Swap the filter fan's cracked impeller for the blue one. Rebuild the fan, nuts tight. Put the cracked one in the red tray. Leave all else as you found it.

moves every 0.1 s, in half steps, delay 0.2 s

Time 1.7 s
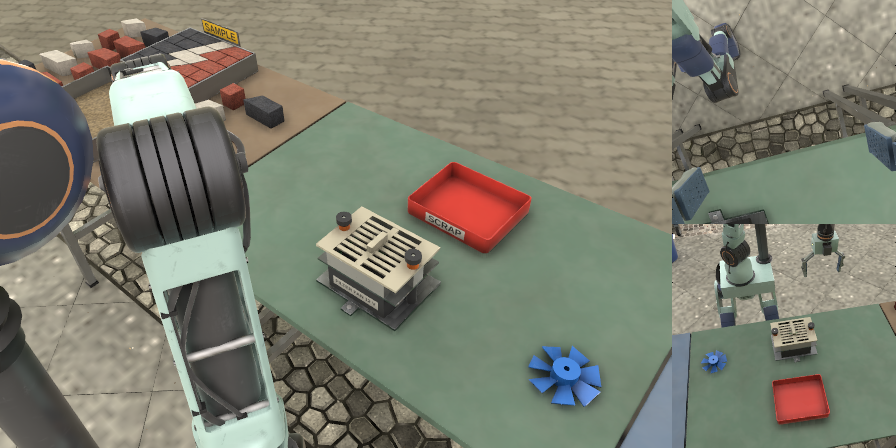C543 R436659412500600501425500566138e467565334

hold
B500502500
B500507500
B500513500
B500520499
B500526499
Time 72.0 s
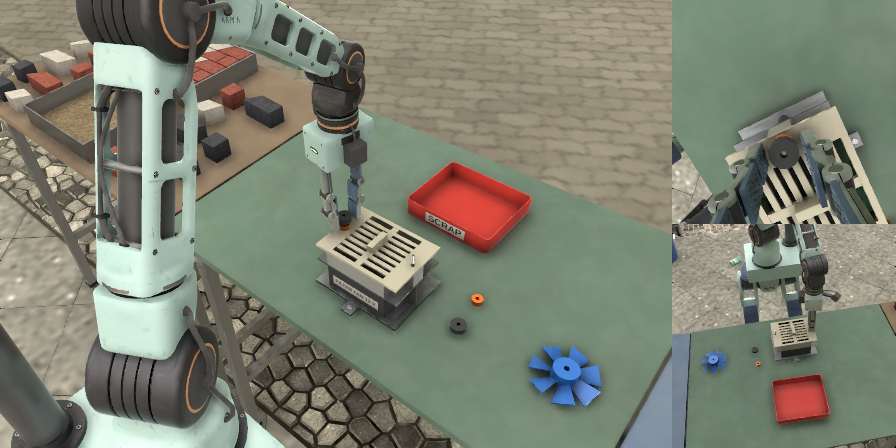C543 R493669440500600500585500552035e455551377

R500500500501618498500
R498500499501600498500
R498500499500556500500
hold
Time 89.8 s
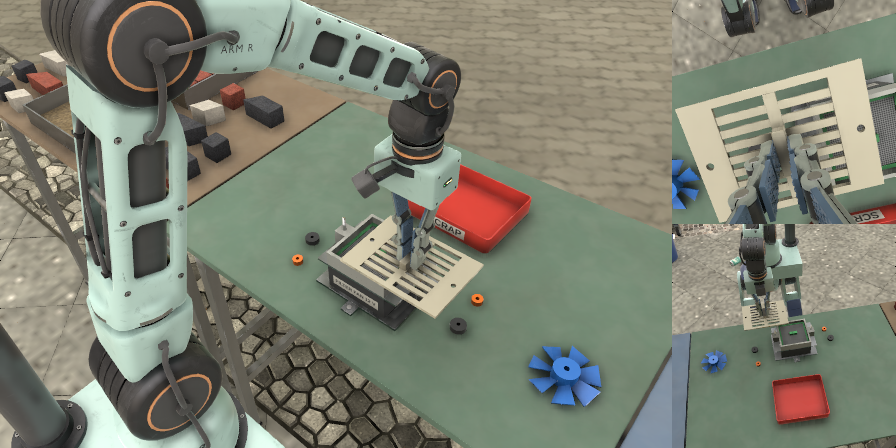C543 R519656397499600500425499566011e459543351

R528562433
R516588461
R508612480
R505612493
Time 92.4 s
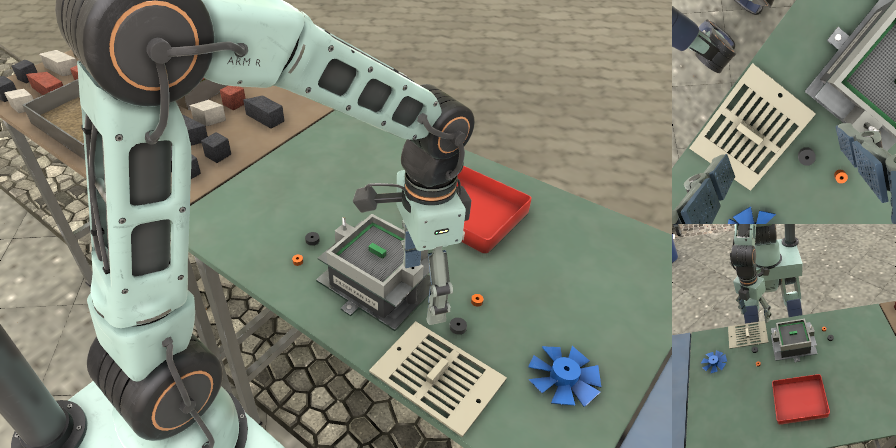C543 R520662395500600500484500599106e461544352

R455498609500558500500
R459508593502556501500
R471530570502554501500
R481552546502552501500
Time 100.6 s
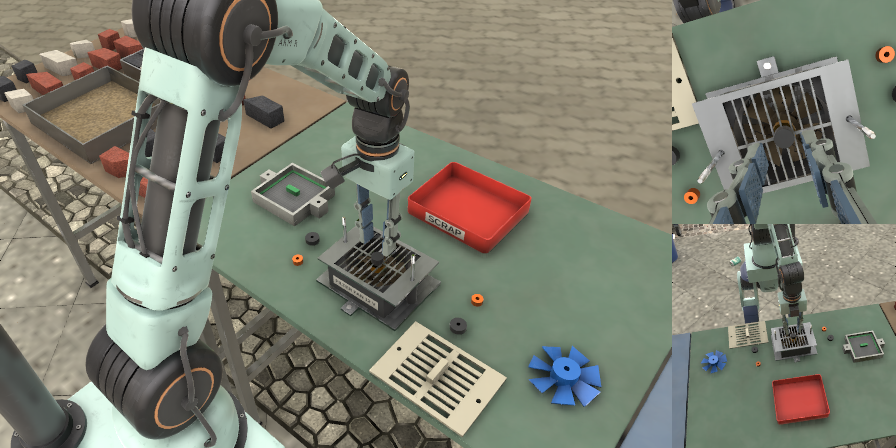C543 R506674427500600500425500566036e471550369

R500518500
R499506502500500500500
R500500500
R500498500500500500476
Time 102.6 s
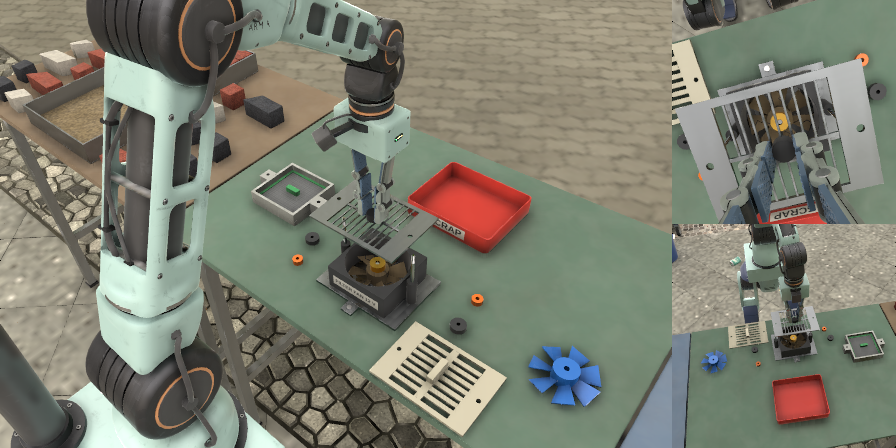C543 R504655429500600500425500566021e463546362

R399528556
R392534561
R390536561
R393540560
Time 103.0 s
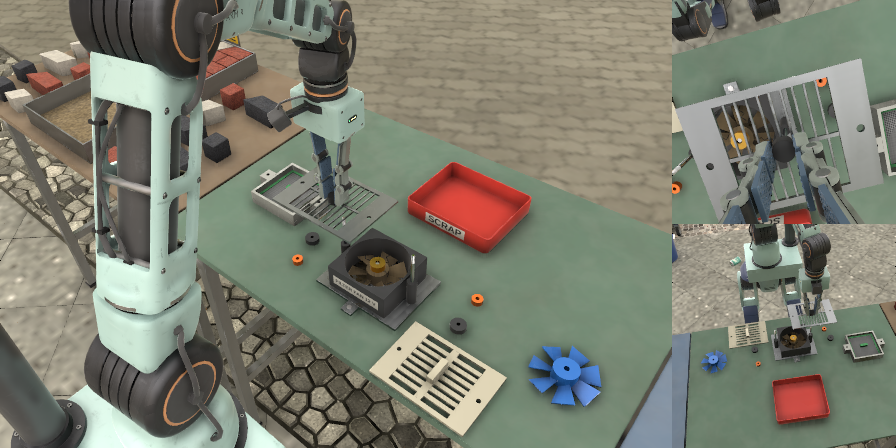C543 R486655439500600500425501566021e460546365

R396548557
R403558557
R407568552
R415574547
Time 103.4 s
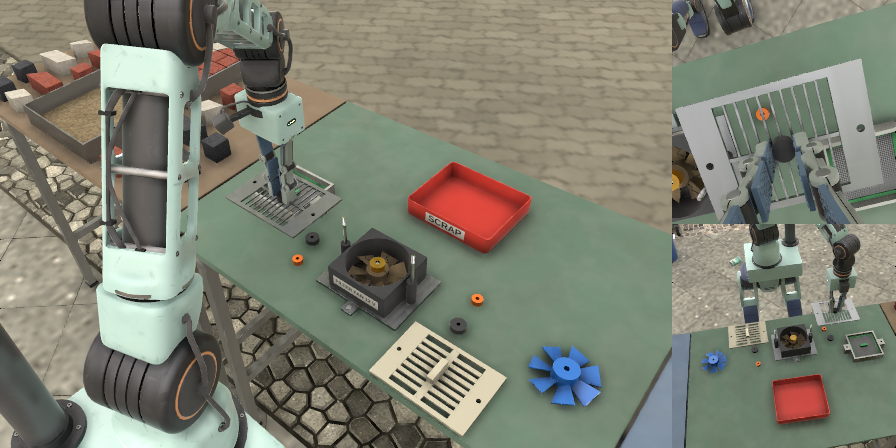C543 R463664452500600500425501566021e457550376

R427580541
R451582529
R472582516500500500500
R489566506
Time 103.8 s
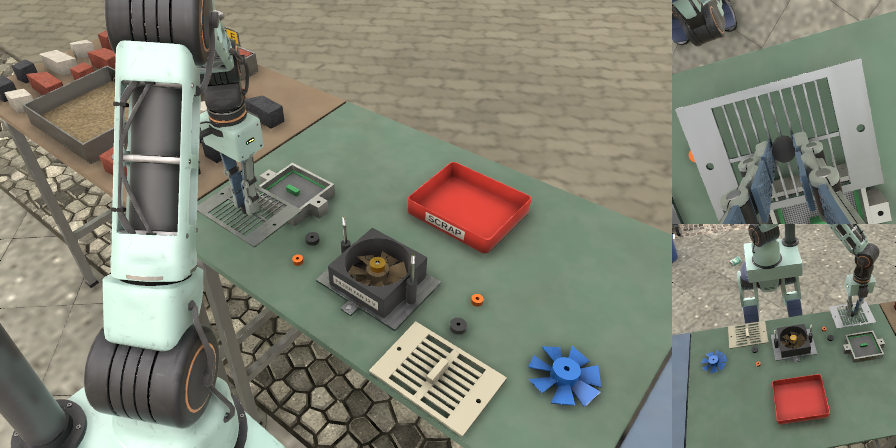C543 R444680462500600500425500566021e453559392

R499544502
R503520499
R501506498502500501515
R500502500
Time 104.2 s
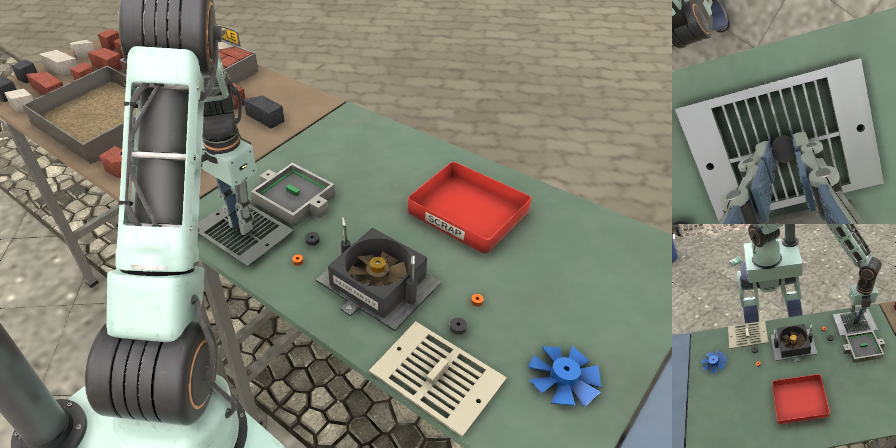C543 R440694464500600499425500566021e452566401

hold
hold
hold
hold
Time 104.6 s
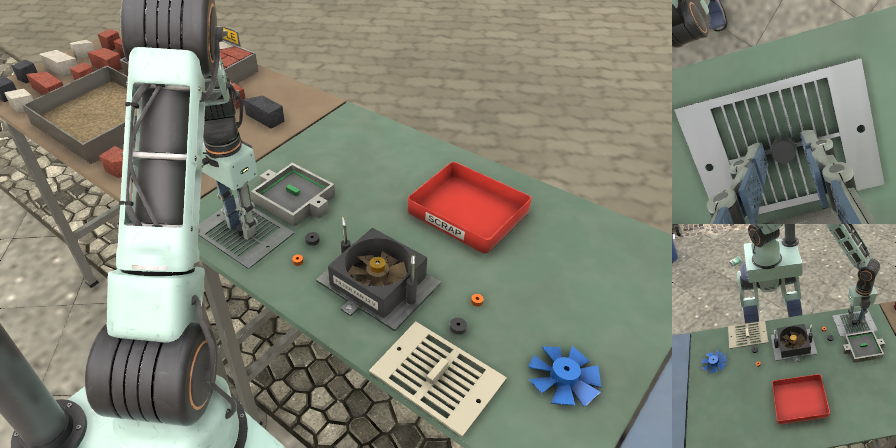C543 R440695464500600500425500566036e452566401

R505474498500532500506
R514446493500564500500
R534428480500580500500
R558428465498584499500
R582436454498588499500
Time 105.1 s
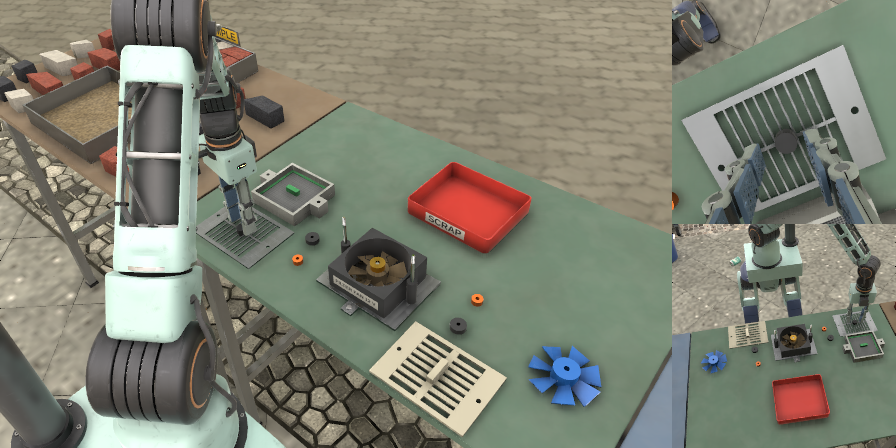C543 R442690464500600500442500582042e450563397

R598444447500592500500
R604446443500596500500
R602448441498598499500
R604452441498600499500
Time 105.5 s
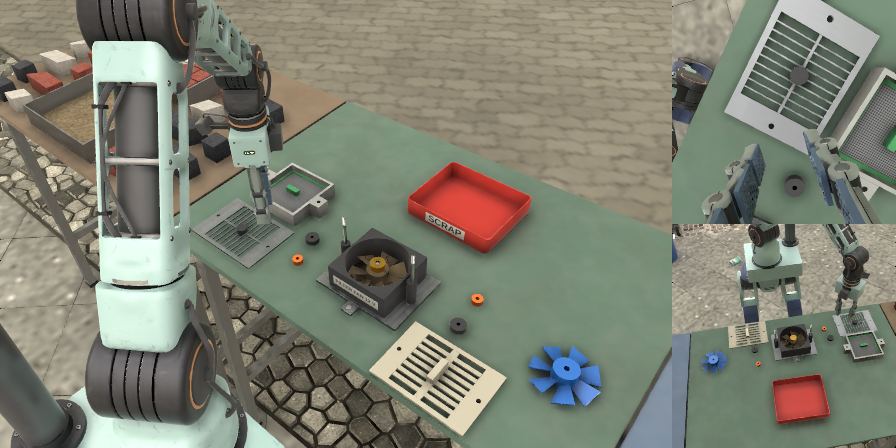C543 R458676454500600501505499600042e451554384

R606456442498600499500
R609466441498600499500
R604482441498600499500
R590506451498598499500
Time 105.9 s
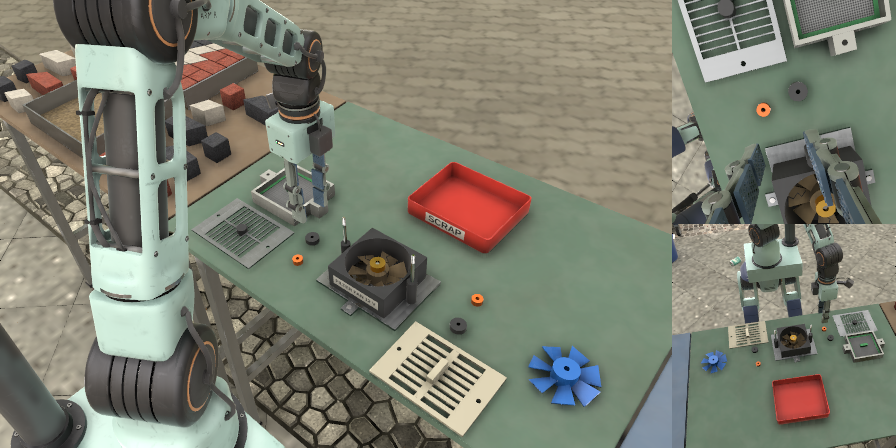C543 R481665442500600501572500569042e453548373

R571530460498594499500
R553554472498590499500e520516525
R539566479499586497500
R522560488499580497500
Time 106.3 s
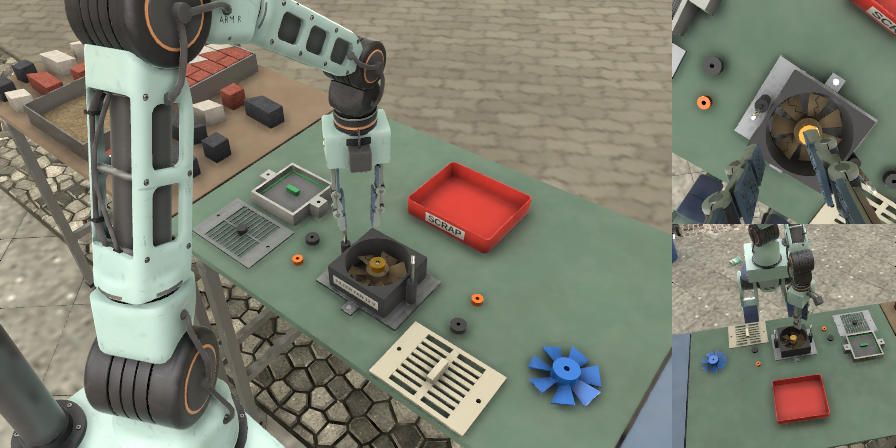C543 R500666431499600500600501503042e456548372

R511544494500572500500
R505522498501544498500
hold
hold
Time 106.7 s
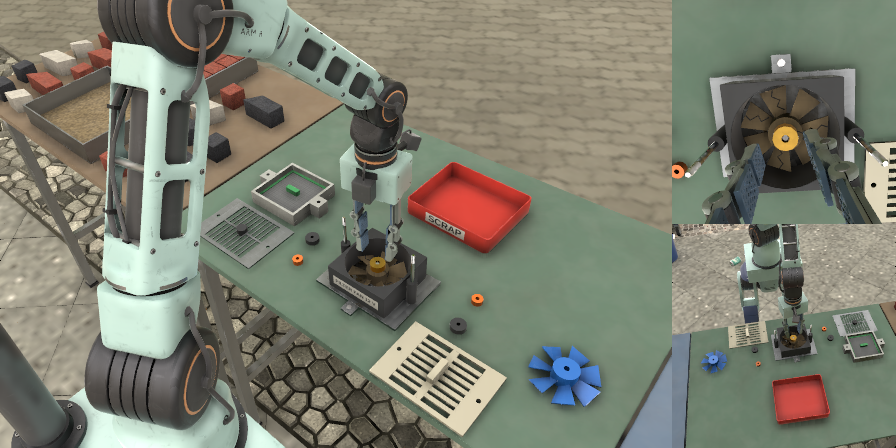C543 R506678427499600500584501445042e459553380

hold
R500518500e493510521
R499536502e492518536
R497540501e492520536
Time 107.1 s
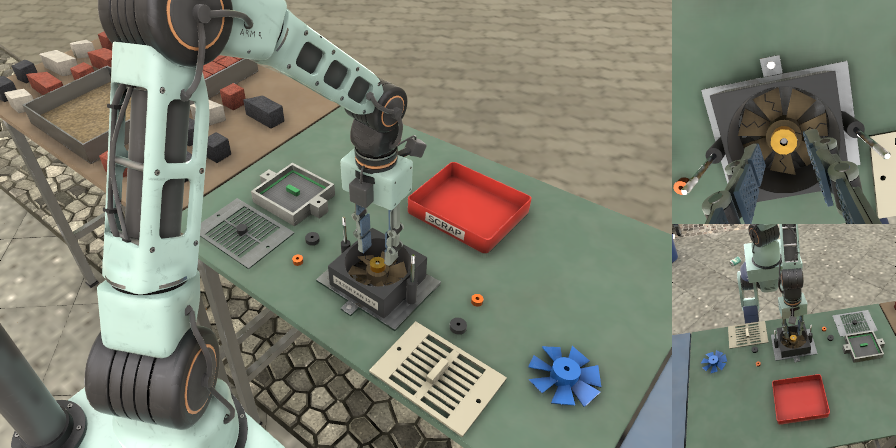C543 R507679427500600500580500440042e458553380

R498532499500500500475e492516529
R500516500e495510517
hold
R500500500
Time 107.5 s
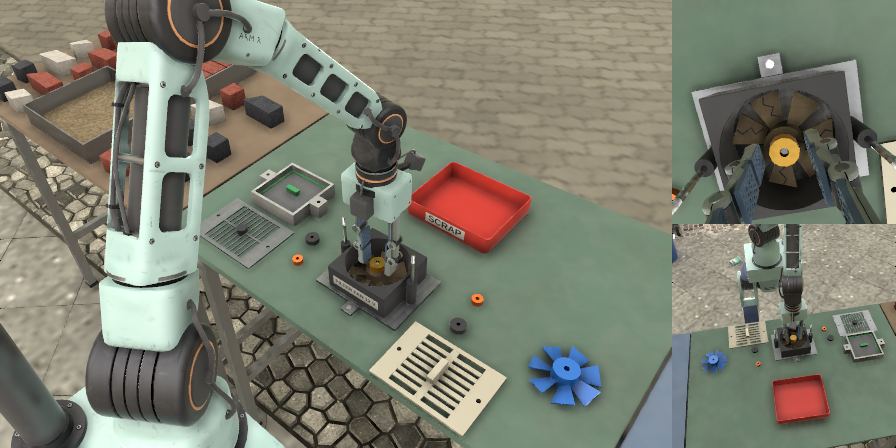C543 R506686427500600500580500440042e457556387

hold
hold
R498500499500492500500
R498500499500450500500
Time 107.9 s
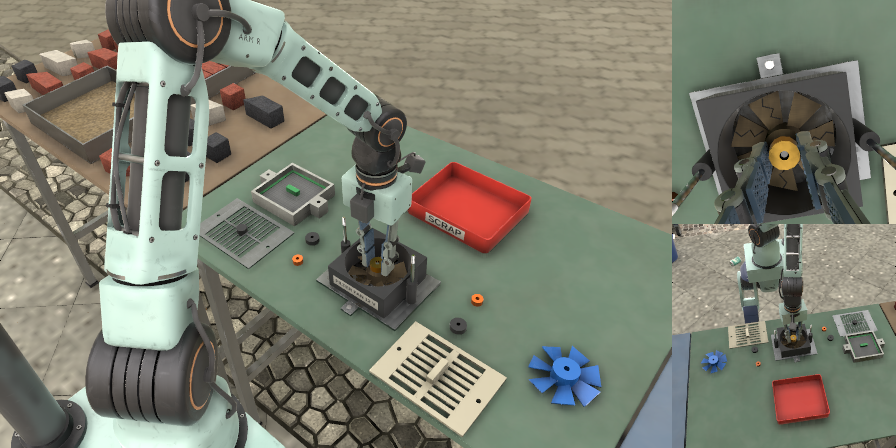C543 R507687427500600500580500440027e456557388

R498500499500406500500
R498500499499384502500
R501500498499380502500
R501500498500380500500
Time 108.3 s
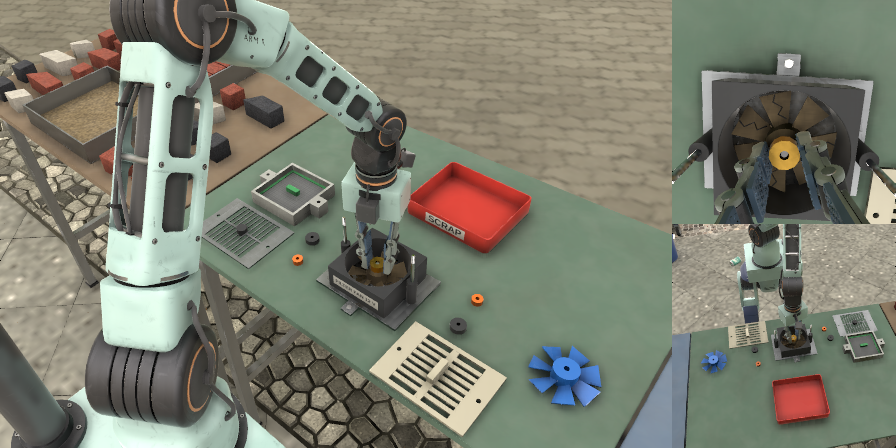C543 R506687427500600500596500472027e459556386

R501500498500382500500
R501500498499382502500
R501500498499380502500
R503500499499380502500
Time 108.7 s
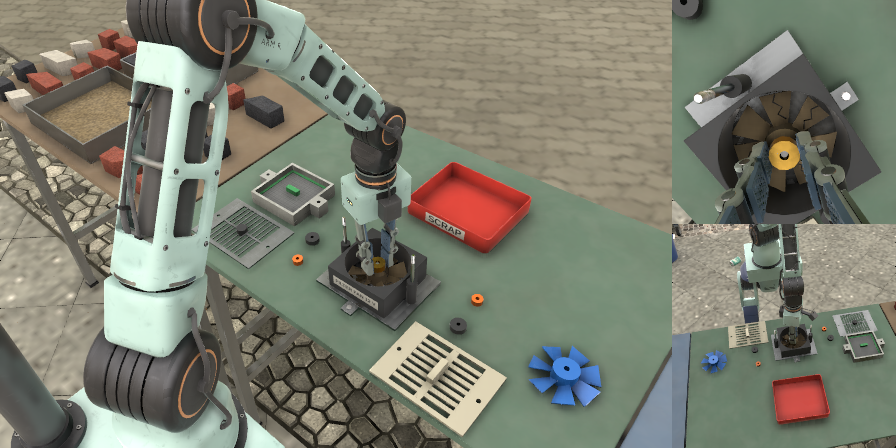C543 R506686428500600500582500557027e464555382

R503500499499382502500
R503500499499382502500
R503500499500382500500
R503500499500380500500
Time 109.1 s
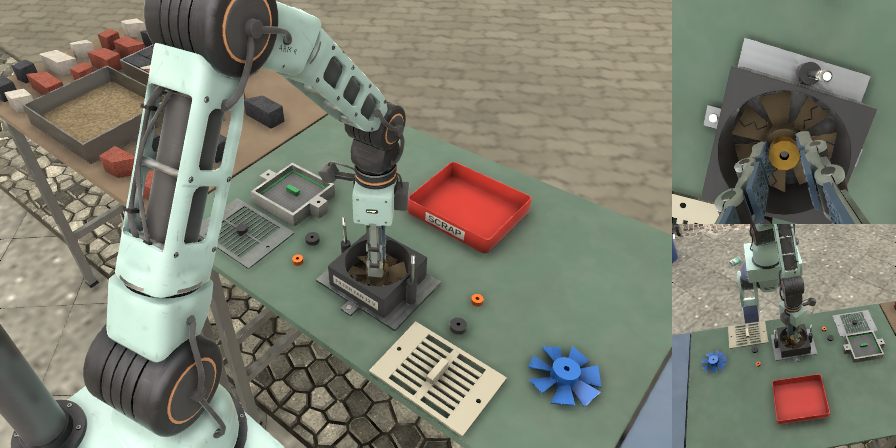C543 R506686427500600500506500600027e470554378

R503500499500380500500
R503500499500380500500
R503500499500380500500
R502500501500380500500
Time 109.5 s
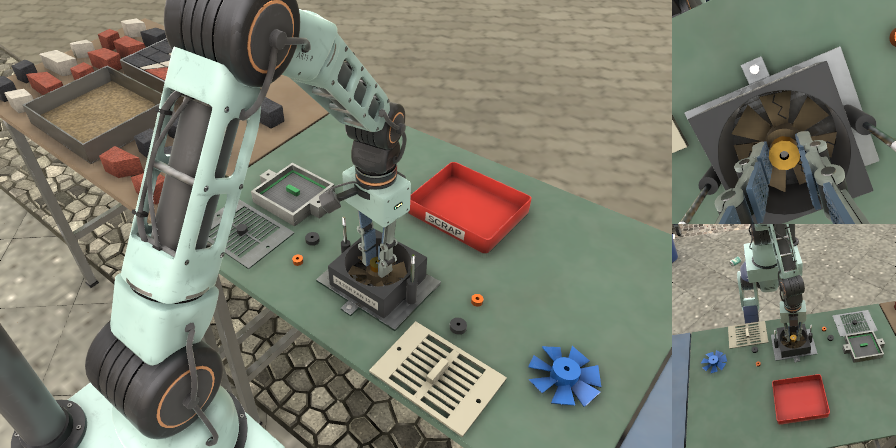C543 R506686427500600500426500567027e475554374

R502500501500382500500
R502500501499380502500
R502500501499382502500e535508478
R500500500501382503500
